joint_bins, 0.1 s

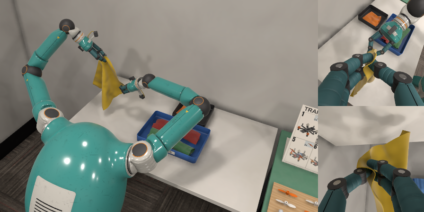R joints 136 59 -86 109 100 -32 -88, 524 102 176, 24 77 -60, -97 22 -11, 0, tips 0 -5 146, 12 1 146, -12 2 147. L joints 112 83 -26 96 -59 93 -91, 497 198 340, 26 -65 -72, -86 -49 13, 0, tips 0 2 146, 12 -4 147, -12 -2 146. Torso joints 318. Base. Camera -632 -590 1163, 71 29 -64, 42 -91 5

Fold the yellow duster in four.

134 126 128 127 130 119 130 0 128 128 128 128 128 128 128 128 128 115 135 136 129 137 122 118 0 128 128 128 128 128 128 128 128 128 128 128 128 128
